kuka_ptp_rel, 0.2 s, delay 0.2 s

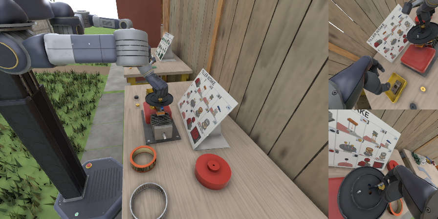R joints 5 89 -107 86 59 -92 124, 501 -24 219, -1 1 -100, 78 -62 -1, 9, tips 14 30 124, 16 63 125, 7 44 65, -10 41 58, -21 40 53. L joints 84 98 -92 108 98 -49 -1, 459 312 322, 0 0 -100, -91 41 0, 22, tips 15 -21 124, 16 -72 125, 6 -43 74, -10 -40 66, -21 -40 59. Torso joints 633. Base. Camera 380 -688 606, 18 81 -56, 98 -20 1

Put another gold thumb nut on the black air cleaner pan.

R: PTP_REL {A1 4.19, A2 2.20, A3 -2.54, A4 7.33, A5 -3.79, A6 7.73, A7 -8.97}
R: GRIP(13.8)
R: SET_thumb({thumb_x -0.5, thumb_y -2.5, thumb_z 0.3})
R: SET_index({index_x -0.4, index_y 3.1, index_z 0.1})
L: PTP_REL {A1 0.06, A2 0.06, A3 0.08, A4 0.09, A5 0.03, A6 -0.03, A7 0.04}
L: GRIP(21.6)
